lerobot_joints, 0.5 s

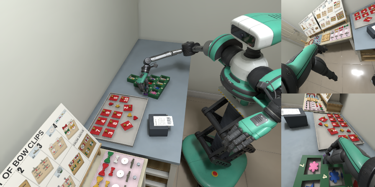R joints 37 65 -36 80 109 -59 -30, 508 -343 45, -20 37 -91, 88 48 0, 0, tips 15 37 125, 16 56 125, 6 44 68, -10 41 60, -21 40 54. L joints 92 107 -51 129 98 -81 25, 365 379 360, -1 0 -100, -100 1 1, 96, tips 15 12 123, 21 -106 124, 4 -106 125, -13 -107 122, -28 -104 102. Torso joints 230. Base. Camera 814 688 928, -19 -74 -64, -97 25 0
{"right_j1.pos": 36.6, "right_j2.pos": 64.6, "right_j3.pos": -36.0, "right_j4.pos": 79.5, "right_j5.pos": 109.3, "right_j6.pos": -59.0, "right_j7.pos": -30.0, "right_grip.pos": 0, "right_thumb_x.pos": 14.7, "right_thumb_y.pos": 37.2, "right_thumb_z.pos": 124.7, "right_index_x.pos": 16.3, "right_index_y.pos": 56.4, "right_index_z.pos": 125.4, "right_middle_x.pos": 6.4, "right_middle_y.pos": 44.2, "right_middle_z.pos": 67.5, "right_ring_x.pos": -9.6, "right_ring_y.pos": 41.5, "right_ring_z.pos": 60.3, "right_little_x.pos": -21.4, "right_little_y.pos": 40.3, "right_little_z.pos": 54.4, "left_j1.pos": 92.2, "left_j2.pos": 107.4, "left_j3.pos": -51.2, "left_j4.pos": 128.9, "left_j5.pos": 98.1, "left_j6.pos": -80.8, "left_j7.pos": 24.6, "left_grip.pos": 100, "left_thumb_x.pos": 15.1, "left_thumb_y.pos": 12.0, "left_thumb_z.pos": 123.1, "left_index_x.pos": 21.1, "left_index_y.pos": -105.7, "left_index_z.pos": 124.2, "left_middle_x.pos": 4.0, "left_middle_y.pos": -106.2, "left_middle_z.pos": 125.3, "left_ring_x.pos": -12.5, "left_ring_y.pos": -106.9, "left_ring_z.pos": 121.5, "left_little_x.pos": -28.1, "left_little_y.pos": -104.4, "left_little_z.pos": 102.2, "t1.pos": 229.7, "forward.pos": 0.0, "left.pos": 0.0, "turn_left.pos": 0.0}

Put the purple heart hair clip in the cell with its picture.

{"right_j1.pos": 37.0, "right_j2.pos": 73.7, "right_j3.pos": -36.3, "right_j4.pos": 96.1, "right_j5.pos": 98.3, "right_j6.pos": -52.5, "right_j7.pos": -16.9, "right_grip.pos": 0, "right_thumb_x.pos": 15.7, "right_thumb_y.pos": 42.3, "right_thumb_z.pos": 123.5, "right_index_x.pos": 17.0, "right_index_y.pos": 51.5, "right_index_z.pos": 123.7, "right_middle_x.pos": 6.4, "right_middle_y.pos": 44.1, "right_middle_z.pos": 67.6, "right_ring_x.pos": -9.7, "right_ring_y.pos": 41.6, "right_ring_z.pos": 60.6, "right_little_x.pos": -20.9, "right_little_y.pos": 40.0, "right_little_z.pos": 54.7, "left_j1.pos": 92.2, "left_j2.pos": 107.4, "left_j3.pos": -51.2, "left_j4.pos": 128.9, "left_j5.pos": 98.1, "left_j6.pos": -80.8, "left_j7.pos": 24.6, "left_grip.pos": 100, "left_thumb_x.pos": 15.1, "left_thumb_y.pos": 12.0, "left_thumb_z.pos": 123.1, "left_index_x.pos": 21.1, "left_index_y.pos": -105.7, "left_index_z.pos": 124.2, "left_middle_x.pos": 4.0, "left_middle_y.pos": -106.2, "left_middle_z.pos": 125.3, "left_ring_x.pos": -12.5, "left_ring_y.pos": -106.9, "left_ring_z.pos": 121.5, "left_little_x.pos": -28.1, "left_little_y.pos": -104.4, "left_little_z.pos": 102.2, "t1.pos": 229.7, "forward.pos": 0.1, "left.pos": 0.0, "turn_left.pos": 0.0}
